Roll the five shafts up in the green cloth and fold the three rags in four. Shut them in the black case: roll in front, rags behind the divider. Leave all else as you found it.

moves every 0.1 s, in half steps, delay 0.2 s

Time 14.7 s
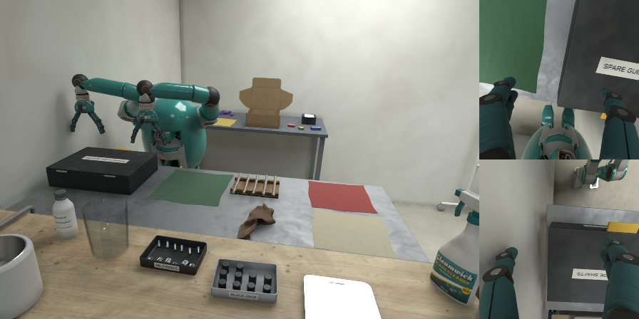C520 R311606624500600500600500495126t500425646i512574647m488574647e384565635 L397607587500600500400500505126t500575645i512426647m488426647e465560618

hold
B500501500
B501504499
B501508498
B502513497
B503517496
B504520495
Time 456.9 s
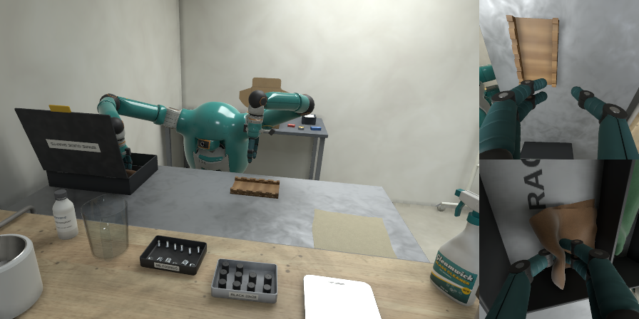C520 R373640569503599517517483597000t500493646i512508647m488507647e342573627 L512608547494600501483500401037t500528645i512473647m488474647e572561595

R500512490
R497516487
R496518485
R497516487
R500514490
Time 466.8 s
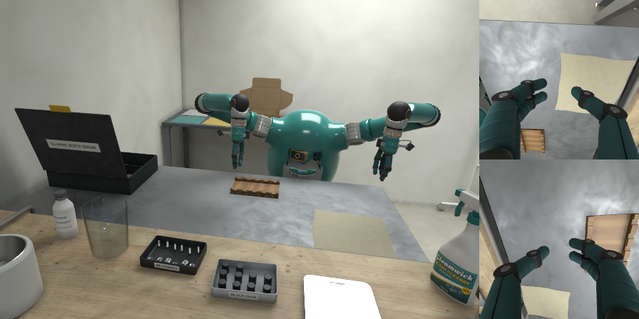C520 R499610534497599486518514597030t500476645i512523647m488523646e463565604 L633608512494600501482500402037t500528645i512473647m488474647e694562559

B501511500
B501509500
B500506500
hold
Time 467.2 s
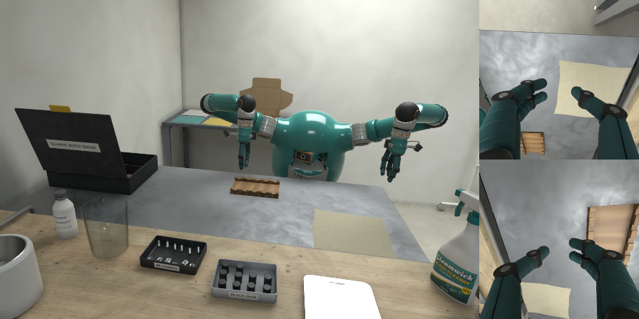C520 R504610532497599486518514597030t500476645i512523647m488523646e467565602 L638608510494600501482500402037t500528645i512473647m488474647e698562557

hold
hold
hold
hold
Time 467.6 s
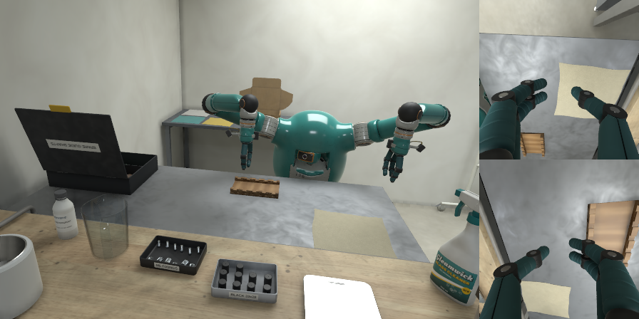C520 R505610532497599486518514597030t500476645i512523647m488523646e468565602 L639608510494600501482500402037t500528645i512473647m488474647e699562557

R524504489t500496500i500504500m500504500 L497504492t500501500i500499500m500499500
R546508477502500499500t500495500 L493510485
R559512469504502499500t500496500m500504500 L493514478499502498500
R567514465i500502500 L492516476
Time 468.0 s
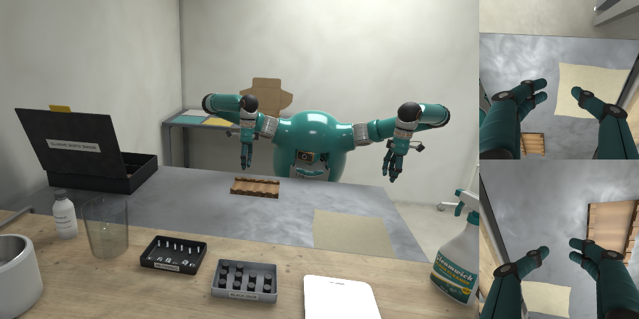C520 R509611531497599486518514597034t500474645i512525647m488525646e470564598 L638608509494600501482500402038t500528645i512473647m488473647e698562556

R574514462503502500500 L489516476
R576514461503500498500e552488439 L490516475500500497500
R579516458503500498500 L489516473500502497500
R579516458502502499500 L488518471
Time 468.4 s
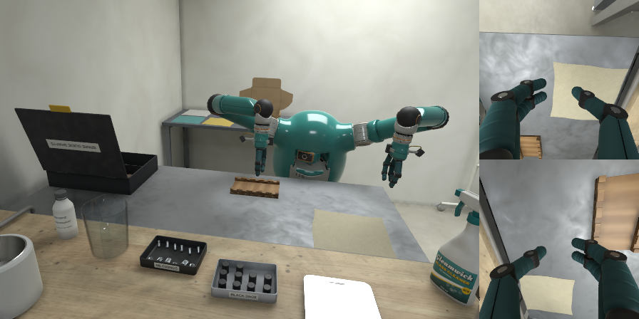C520 R521613524497599489519511597039t500471645i512527647m488527647e477563589 L636611505494600501481500402039t500528646i512473647m488473647e695562554

R578518460503502500500 L488520471
R572518462504500499500 L489520473499502498500
R566520464503500498500 L490520475
R561520465502502499500 L489522476
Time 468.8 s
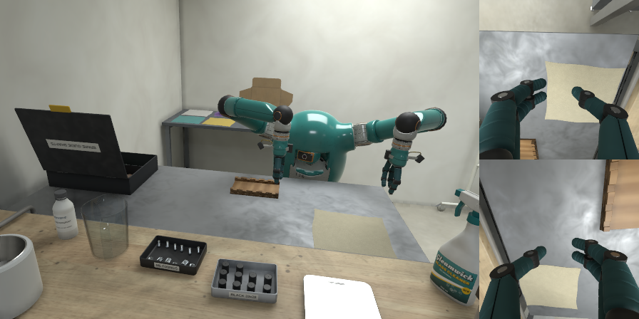C520 R540617514498600492520508598039t500471645i512527647m488528647e493563572 L634616498496600501480501402039t500528646i512473647m488473647e689564549

R560522466502502499500 L487526474499500498500
R560526466503500498500 L489528473
R557530466504500499500 L487532474499502498500
R557532466503502500500 L486534473499502498500
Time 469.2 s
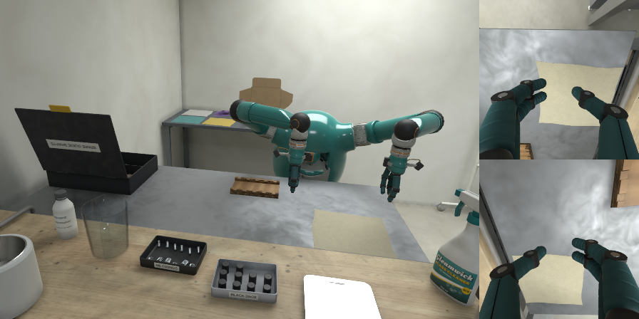C520 R553622507499600495521505598039t500471645i512527647m488528647e505566564 L631621492497600501479500402039t500528646i512473647m488473647e685566545

R555534467502502499500 L486534473
R551534468502502499500 L487534474500500497500
R548530470503500500500 L489532476499502496500
R543528474503500500500 L490530477
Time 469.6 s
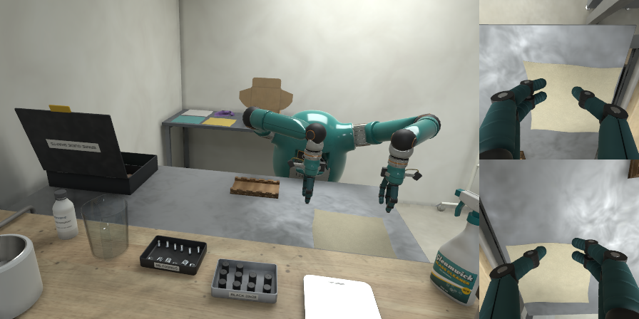C520 R565629499500600498522502598039t500471645i512528647m488528647e519572557 L628628487498600501478500402039t500528646i512473647m488473647e680569541

R538524478502502499500 L490526480
R531520481 L493520485
R519512488 L494510492e489500496
R508504497500500500500 Le496494501
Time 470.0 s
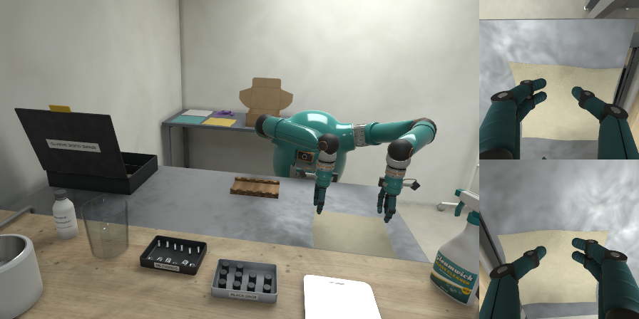C520 R574634494500600500523500597039t500471645i512528647m488528647e531577553 L626634482500600501477501403039t500528646i512473647m488473647e675572538

hold
L500500500
R499502498 L502504499
R499512498 L499514498
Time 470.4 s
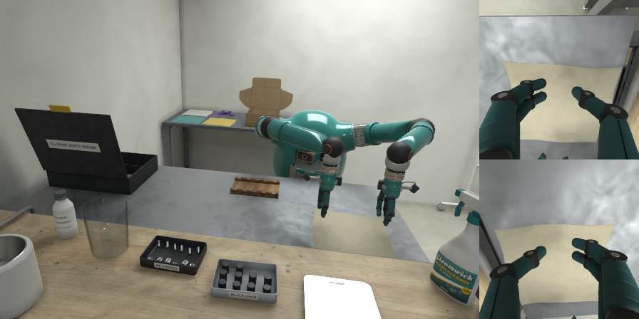C520 R576635493500600500523500597039t500471645i512528647m488528647e532578553 L626635481500600500477500403039t500528646i512473647m488473647e675572538

R498526497 L499526498
R498536497 L500536497
R498538497 L499540496
R499536498 L499538496
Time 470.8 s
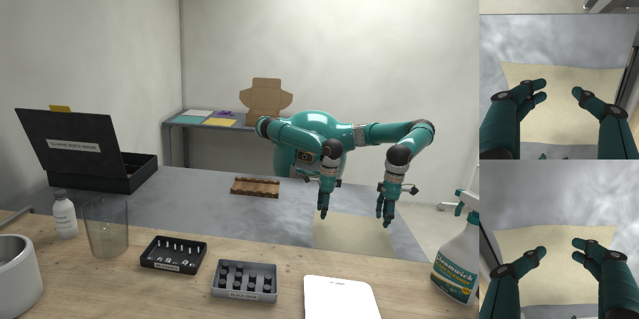C520 R575639492500600500523500597039t500471645i512528647m488528647e532580552 L626639481500600500477500403039t500528646i512473647m488473647e675574537

R499530498 L500532497
R500524500 L502526499
R500520500 L500520500
R500516500e500502500 L500516500
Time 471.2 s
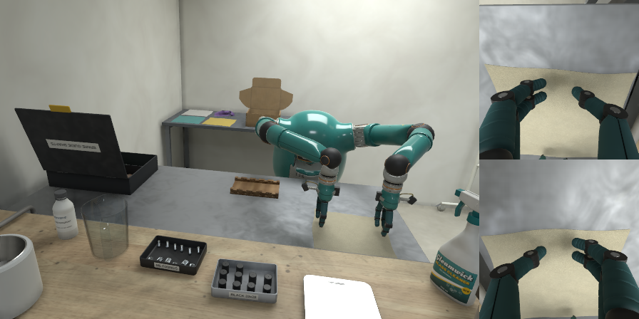C520 R575646492500600500523500597039t500471645i512528647m488528647e531583552 L626647480500600500477500403039t500528646i512473647m488473647e675577536

R500512500e501496502 L500512500
Re501496502
L500502500
hold
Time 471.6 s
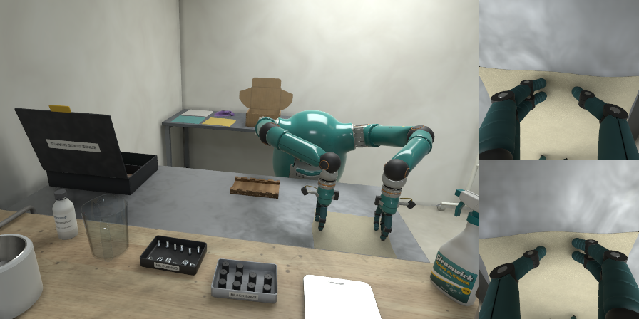C520 R575649492500600500523500597039t500471645i512527646m488527646e531583552 L626649480500600500477500403039t500528646i512473646m488473647e675578536

hold
Rt500504500i500496500m500496500 Lt500496500i500504500m500504500
Lt500495500m500505500
Rt500505500i500496500m500495500 Lt500495500i500504500
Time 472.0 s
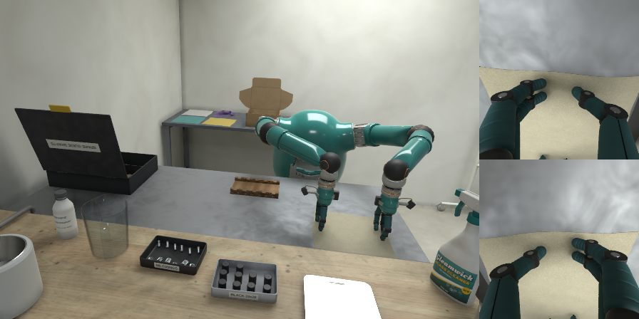C520 R575649492500600500523500597038t500472645i512527646m488527646e532583552 L626649481500600500477500403037t500528645i512473646m488474647e674578536

Rt500504500i500496500m500496500 Lt500495500i500504500m500505500
Rt500504500i500496500m500496500 Lt500495500i500504500m500505500
Rt500504500i500496500m500496500 Lt500495500i500504500m500505500
Rt500504500i500496500m500496500 Lt500495500i500504500m500505500
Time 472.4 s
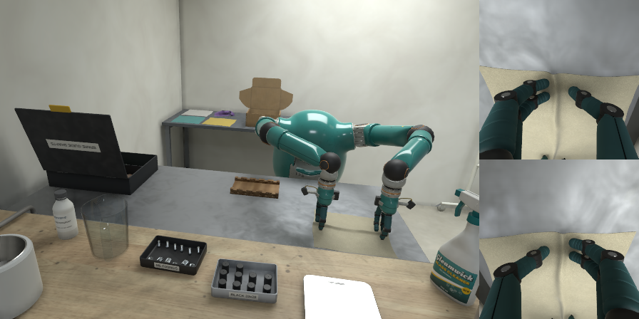C520 R575649492500600500523500597027t500478645i512522646m488522646e532583552 L626649481500600500477500403025t500521645i512478646m488480646e674578536

Rt500504500m500496500 Lt500495500i500504500m500505500
Rt500504500i500496500m500496500 Lt500495500i500504500m500505500
Rt500504501i500497501m500496501 Lt500495500i500504500m500505500
Rt500504501i500497501m500496501 Lt500496500m500505500
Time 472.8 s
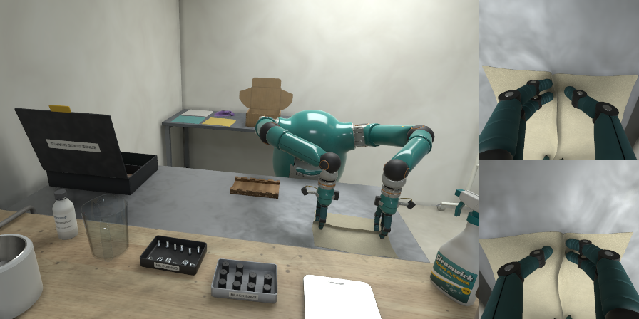C520 R575649492500600500523500597018t500482645i512518646m488517646e531583552 L626649480500600500477500403014t500515645i512483646m488485646e674578536

Rt500504500i500496500m500495500 Lt500496500i500504500m500505500
Rt500505500i500495500m500494500 Lt500496500m500505500
Rt500505500i500495500m500494500 Lt500495500i500504501m500505500
Rt500505500i500496500m500495500 Lt500496500i500504500m500505500
